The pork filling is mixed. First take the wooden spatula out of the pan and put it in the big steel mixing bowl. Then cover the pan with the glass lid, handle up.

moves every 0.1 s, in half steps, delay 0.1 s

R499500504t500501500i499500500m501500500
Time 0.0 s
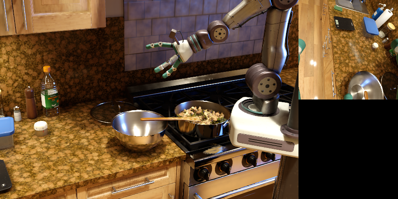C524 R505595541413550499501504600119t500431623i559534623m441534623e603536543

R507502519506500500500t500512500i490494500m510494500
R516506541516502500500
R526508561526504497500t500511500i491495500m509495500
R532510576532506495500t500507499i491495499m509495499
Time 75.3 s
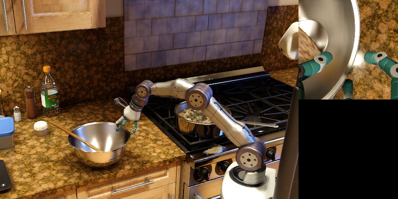C524 R471689599459589518576523561050t500468623i528516623m472516623e548636565

hold
hold
hold
Rt500505500i496498500m504498500
hold
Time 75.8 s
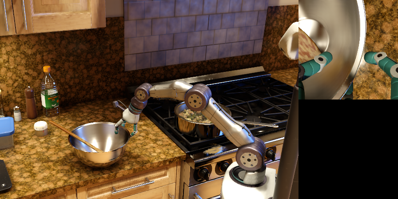C524 R471692598459589518576523561050t500468623i528516623m472516623e547636565

Rt500505500i496498500m501499500
Rt500505500i496498500m499501500
R502498501t500505500i496498500
Rt500505500i496498500
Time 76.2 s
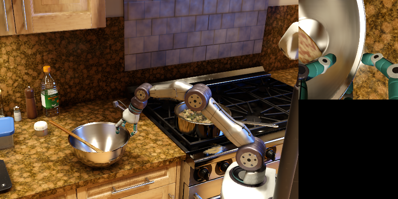C524 R471692598459589518576523561041t500475623i523513623m473515623e547636565

Rt500505500i496498500
Rt500505500i496498500
Rt500505500i496498500
Rt500505500i496498500
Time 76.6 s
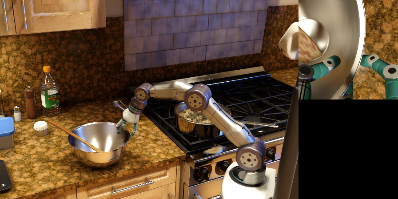C524 R471692598459589518576523561035t500481623i519511623m473516623e547636565

Rt500505500i496498500
Rt500505500i496498500
Rt500505500i496498500
Rt500505500i496498500
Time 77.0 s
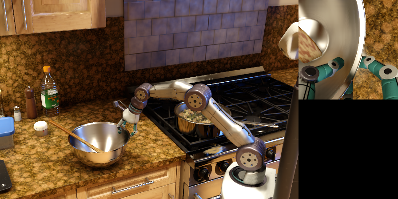C524 R471692598459589518576523561027t500487623i515508623m473516623e547636565

Rt500505500i496498500
Rt500505500i496498500
Rt500500499i496497500
Ri496497500
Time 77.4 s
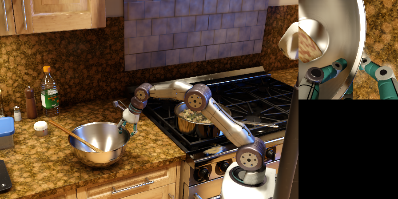C524 R471692598459589518576523561022t500491624i510506623m472516623e547636565

Rt500499499i495497500
Ri495497500
Ri495497500
Rt500503499i497498498m503498500
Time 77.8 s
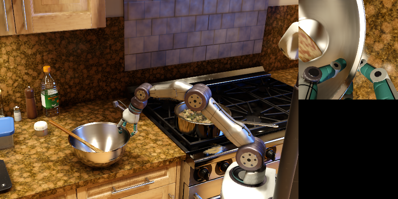C524 R471692598459589518576523561019t500489623i506504624m472516623e547636565

Rt500506497i493496495m508495498
Rt500510495i490494492m512493496
hold
Ri492495494m508495497
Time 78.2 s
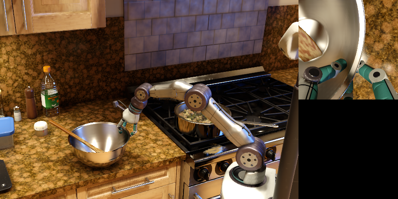C524 R471692598459589518576523561014t500490623i503502622m476514622e547636565

R508498506i494496495
R519498515502500499500i494496495m506495498
R530498525i495496496m506495498
R538498531504500499500i495496497m505495499
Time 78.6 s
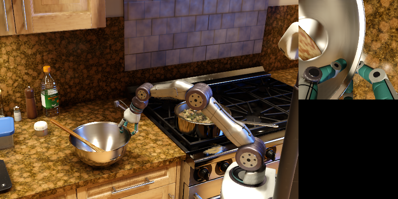C524 R473692600459589519576522561012t500490623i503501621m477513622e548636566

R544498538506500498500i496495497m504495499
R549498542506500498500i496495497m504495499
R555498547505500496500i496495497m503495499
R558498552505500496500i497494497m503495499
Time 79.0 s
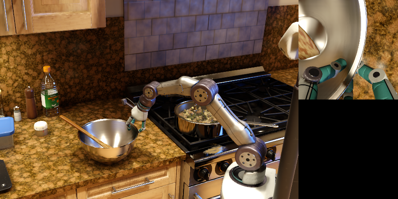C524 R481692607460589522576519562012t500490623i503502621m478513622e553631567

R561498554507500496500i497494497m503495499
R563498553507500496500i497494497m502495499
R563498553507500494500i498493497m502495499
R561498554505502495500t500510494i498493497m501495499
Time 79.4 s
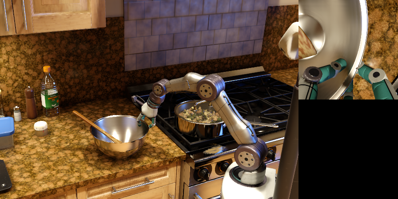C524 R493692617463589526577513563012t500490623i503502621m479512622e559628570

R558500552505502495500i498493497m501495499
R555500549505502496500i498493497m501495499
R550498544505500496500i499493498m500495499
R544498538505500496500i499493498m500494499
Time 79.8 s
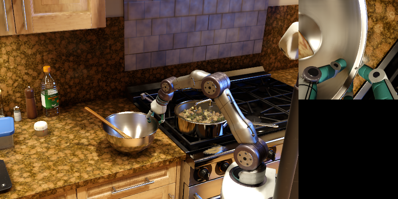C524 R504692627466589530578509562012t500490623i503502621m479512622e564626573

R538500533503500497500i499493498m500494499
R532500526503502497500i498493497m500494499
R524498520t500511494i498493497m499494499
Ri498493497m499494499
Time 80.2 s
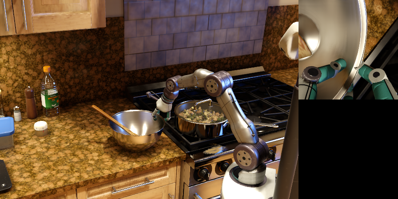C524 R510692632468589533578505562012t500489623i503502622m479512622e567626575

Ri498493497m499494499
Ri498493497m499494499
Ri498493497m499494499
Rt500506498i499496499m500497500
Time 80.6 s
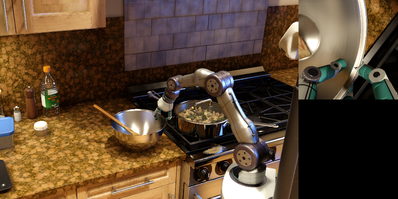C524 R511692633468589533579505562012t500490622i503502621m479512621e568626575

R503498503t500499500i499500500m500500501
Rt500498500i502501500m498501500
R504498501t500496500i504502500m496502500
R504496501t500487499i516509500m490506500
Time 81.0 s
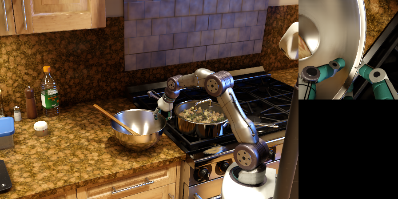C524 R511691634469589533579505562015t500487623i504502622m478513622e568626575

Rt500479499i526515500m486508501
R502496501t500484500i524514500m490506501
R502496501i513508501m497502501
R503488503i504502501m503498501
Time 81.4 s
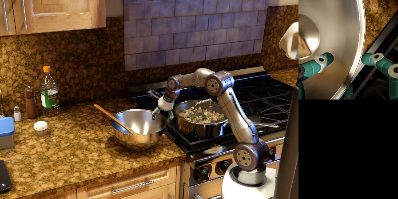C524 R512691634469589533579505562054t500469623i527515622m466520623e568625575

R505476505500502500500m507496500
R510458507
R515440508500504500500
R519422507
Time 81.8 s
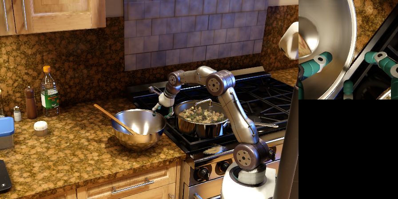C524 R513684635469589533579505561051t500468623i528516623m472516623e569625575

R521408500500504500500
R519406495
R518414489
R514428490
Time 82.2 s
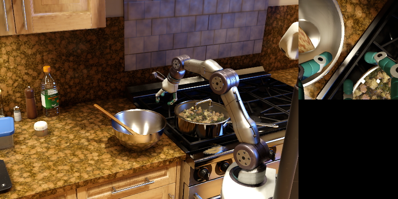C524 R517666634470589534581505559050t500468623i528516623m473516623e572622573

R512442490
R509462493
R503482497
hold
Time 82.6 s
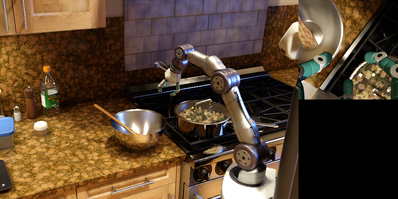C524 R519655632470589534581505559050t500468623i528516623m473516623e573622572

hold
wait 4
R500502500
hold
hold
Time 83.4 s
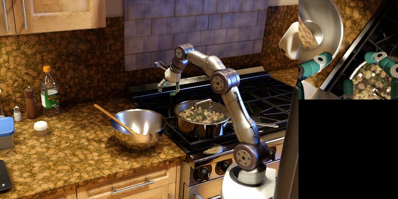C524 R519656632470589534581505559050t500468623i528516623m473516623e572622572

hold
hold
hold
hold
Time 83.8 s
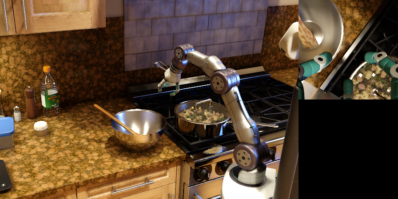C524 R518656632470589534581505559050t500468623i528516623m473516623e572622572

hold
hold
hold
hold
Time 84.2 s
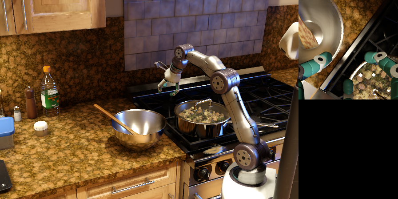C524 R518656632470589534581505559050t500468623i528516623m473516623e572622572

done
